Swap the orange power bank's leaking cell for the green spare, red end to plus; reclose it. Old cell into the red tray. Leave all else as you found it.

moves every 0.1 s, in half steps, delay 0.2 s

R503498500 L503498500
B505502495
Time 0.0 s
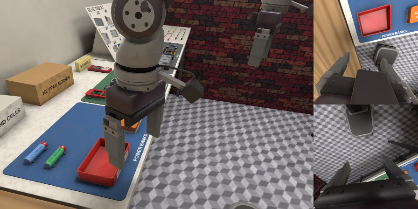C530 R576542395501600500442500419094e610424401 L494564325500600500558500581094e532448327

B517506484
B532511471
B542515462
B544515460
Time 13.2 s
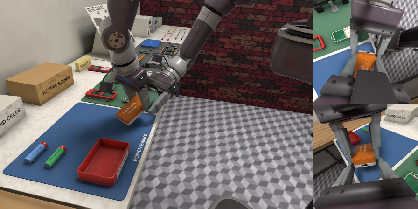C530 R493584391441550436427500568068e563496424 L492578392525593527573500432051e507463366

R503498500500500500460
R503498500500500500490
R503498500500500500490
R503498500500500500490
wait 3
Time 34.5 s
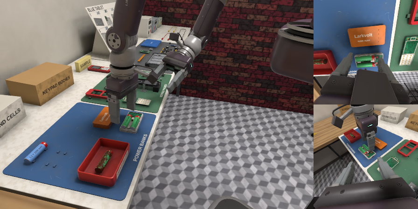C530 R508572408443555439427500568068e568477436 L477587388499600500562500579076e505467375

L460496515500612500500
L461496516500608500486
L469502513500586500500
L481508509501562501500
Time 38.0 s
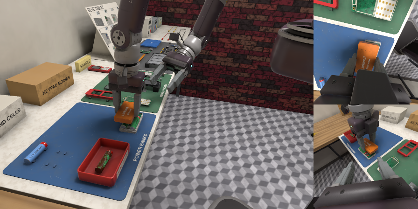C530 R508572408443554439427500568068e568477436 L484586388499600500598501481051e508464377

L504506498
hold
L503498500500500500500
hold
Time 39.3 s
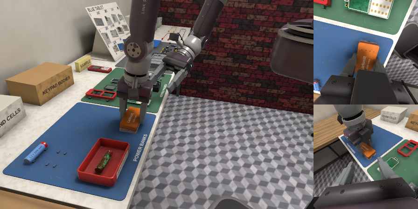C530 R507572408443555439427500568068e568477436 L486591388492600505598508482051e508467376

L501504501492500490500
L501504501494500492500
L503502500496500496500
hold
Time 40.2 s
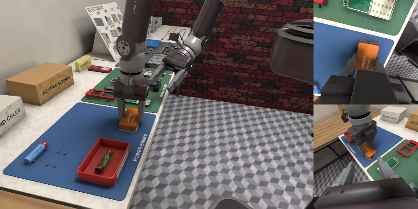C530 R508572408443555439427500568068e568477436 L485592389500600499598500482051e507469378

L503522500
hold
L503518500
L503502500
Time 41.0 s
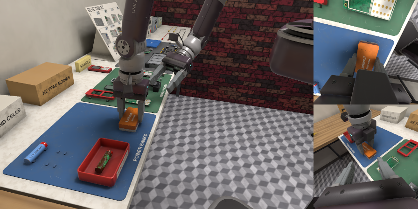C530 R507572408443555439427500568068e568477436 L485590389500600499598500482051e508468378

hold
hold
L500496500
hold
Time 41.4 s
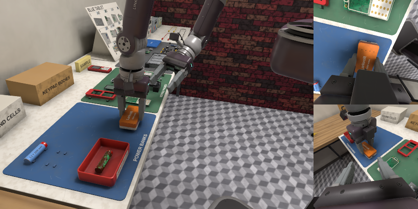C530 R507572408443555439427500568068e568477436 L486590389500600499598500482051e508467378

L503496500
hold
L503502500
L503512500
L503514500
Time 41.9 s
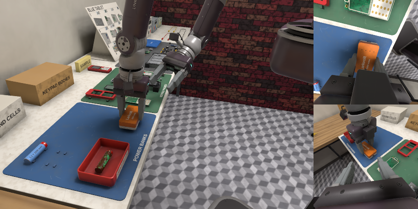C530 R507572408443555439427500568068e568477436 L485590389500600499598500482051e508467378

L501506499500500500517
L501502499
hold
hold
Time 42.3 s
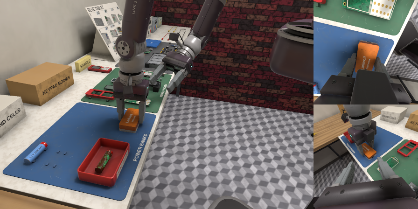C530 R507572408443555439427500568068e568477436 L485592388500600499598500482068e507469378

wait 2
L503466500
L501432496
L499404483
L499394469
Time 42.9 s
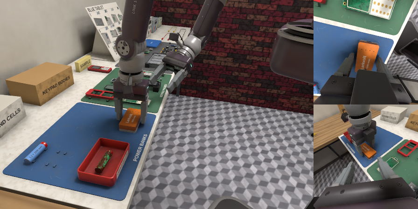C530 R507572408443555439427500568068e568477436 L485586388500600500598500482068e508463377

L497404468
L497428473
L499460483
L501482493
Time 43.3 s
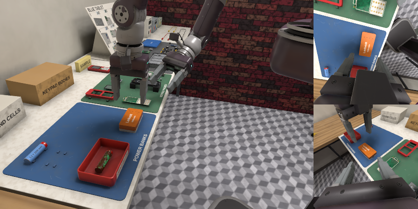C530 R508572408443555439427500568068e568477436 L484568383499600500598501482068e513447370

hold
hold
hold
hold
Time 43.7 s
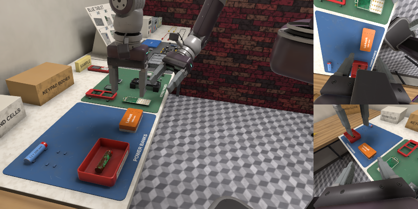C530 R507572408443555439427500568068e568477436 L484565381500600499598500482068e514445369

hold
hold
hold
hold
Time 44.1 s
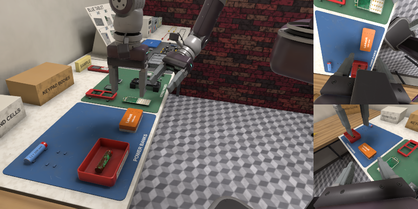C530 R507572408443555439427500568068e568477436 L484565381500600499598500482068e514445369

hold
hold
hold
hold
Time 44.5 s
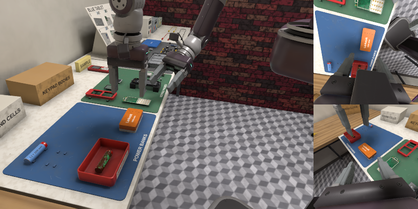C530 R507572408443555439427500568068e568477436 L484565381500600499598500482068e514445369

done
